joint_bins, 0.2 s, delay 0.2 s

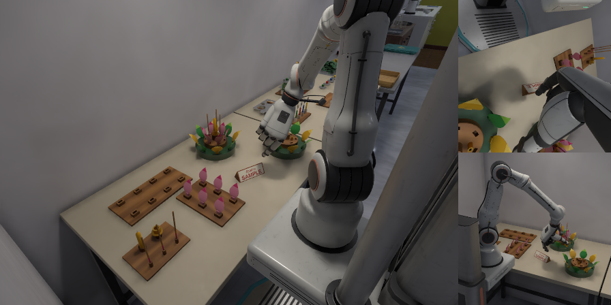R joints 50 8 125 13 62 153, 415 -287 135, 54 -29 -79, -25 84 -48, 88, tips 22 -11 177, 22 136 179, 9 62 106, -14 57 94, -31 56 84. Torso joints 551. Base. Camera -41 508 698, 53 -62 -57, -76 -65 -1

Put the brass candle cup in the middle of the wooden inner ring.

117 134 119 104 151 100 120 128 133 128 128 123 128 128 128 128 128 128 128 128 128 128 128 128 128 128
